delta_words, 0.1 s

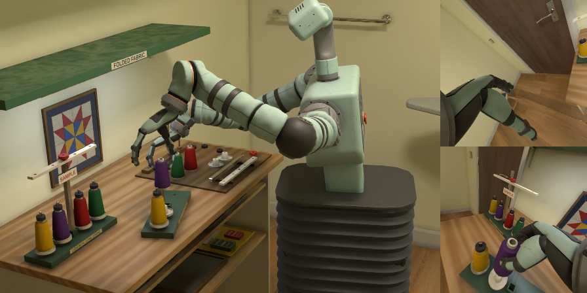R -202 756 1897, -2 88 -48, -100 -1 3, 32, tips 14 16 104, 18 61 105, 4 62 105. L -171 554 1463, 0 100 0, 84 0 54, 81, tips 13 10 103, 18 -89 104, 3 -90 105. Base. Camera 948, -1 34 94, 100 3 0

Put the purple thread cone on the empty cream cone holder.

R left 1 down 44 tipaway 0 close 14t501513498i500492499m500495499 L right 0 B500500500
